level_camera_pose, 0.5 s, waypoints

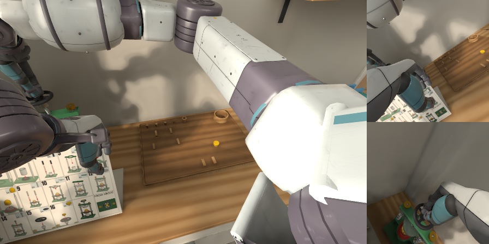R -481 276 461, -1 100 0, -62 -1 78, 0, tips 21 52 153, 34 61 154, 9 60 153. L -210 344 249, 0 100 0, 20 0 -98, 36, tips 22 -30 153, 33 -86 155, 9 -86 154. Base. Head -52 42. Camera 640, 0 66 75, 100 0 0
R380569365499600500438499578000t500500500i500500500m500500500 L448586312500600500520500402036t500500500i500500500m500500500 B500500500 E500500

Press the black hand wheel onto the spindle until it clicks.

R380574366500600500438500578000t500501500i499501501m501502501 L447586313500600500520500402036t501500500
